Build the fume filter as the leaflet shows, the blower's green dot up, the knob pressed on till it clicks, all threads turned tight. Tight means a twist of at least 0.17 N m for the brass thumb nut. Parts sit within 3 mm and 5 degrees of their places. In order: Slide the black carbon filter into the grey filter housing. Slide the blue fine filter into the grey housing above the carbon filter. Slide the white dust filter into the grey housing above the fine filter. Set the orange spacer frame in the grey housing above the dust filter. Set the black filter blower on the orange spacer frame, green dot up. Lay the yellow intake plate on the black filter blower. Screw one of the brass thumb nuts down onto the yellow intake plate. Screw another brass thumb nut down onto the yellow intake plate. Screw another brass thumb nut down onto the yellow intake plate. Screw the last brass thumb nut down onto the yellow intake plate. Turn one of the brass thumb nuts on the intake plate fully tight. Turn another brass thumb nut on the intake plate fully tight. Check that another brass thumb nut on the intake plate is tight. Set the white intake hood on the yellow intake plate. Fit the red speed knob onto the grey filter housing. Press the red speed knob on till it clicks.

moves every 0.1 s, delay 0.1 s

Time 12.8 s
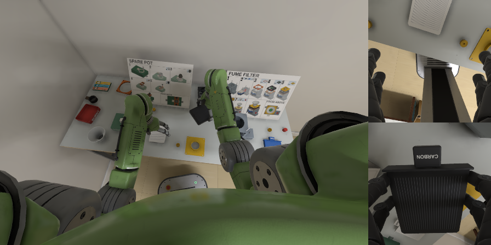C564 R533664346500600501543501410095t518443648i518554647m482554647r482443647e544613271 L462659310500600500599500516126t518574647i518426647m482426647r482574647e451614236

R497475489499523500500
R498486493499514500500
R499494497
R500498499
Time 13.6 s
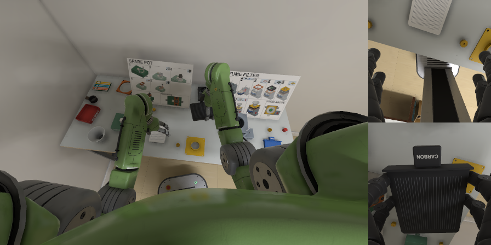C564 R532655343500600500516500401095t518443648i518554647m482554647r482443647e544610268 L462659310500600500599500516126t518574647i518426647m482426647r482574647e451614236

B499500472
B499501457
B498501445
B498501436
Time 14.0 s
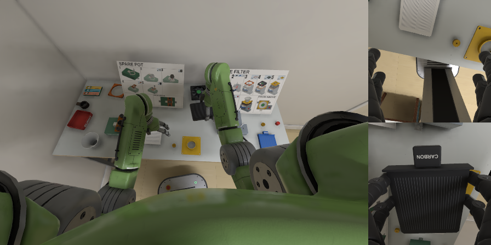C564 R532655343500600500516500401095t518443648i518554647m482554647r482443647e544610269 L462659310500600500599500516126t518574647i518426647m482426647r482574647e450614235

B498501429
B498502425
B498501424
B498501427
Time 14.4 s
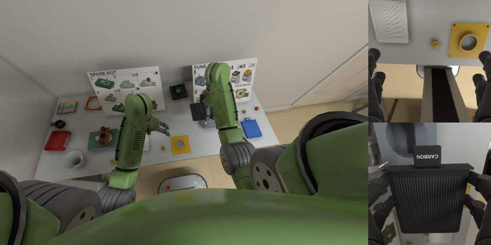C564 R532655342500600500516500401095t518443648i518554647m482554647r482443647e543610269 L462659310500600500599500516126t518574647i518426647m482426647r482574647e450614234

B498501433
B498501442
B498501452
B499501465
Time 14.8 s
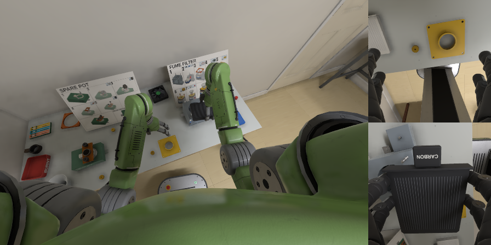C564 R532655343500600500516500401095t518443648i518554647m482554647r482443647e543610269 L462659310500600500599500516126t518574647i518426647m482426647r482574647e450614235

B499500480
hold
hold
hold
